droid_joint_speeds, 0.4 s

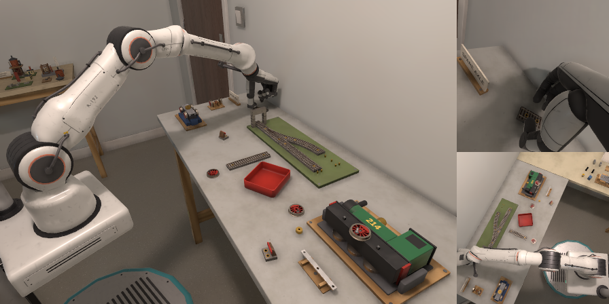R joints 1 50 61 4 35 -25, 895 36 24, 4 5 -100, 99 11 4, 20, tips 24 37 155, 24 96 156, 9 62 105, -14 57 93, -31 55 84. Torso joints 456. Base. Camera 6 -746 541, 56 64 -54, 71 -70 -8

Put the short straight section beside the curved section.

[0.01, 0.00, 0.00, 0.01, 0.00, -0.01, 0.85, 0.000, 0.000, 0.000, 0.000, 0.000, 0.000, 0.000, 0.000, 0.000, 0.000, 0.000, 0.000, 0.000, 0.000, 0.000, 0.000, 0.000, 0.000, 0.000]
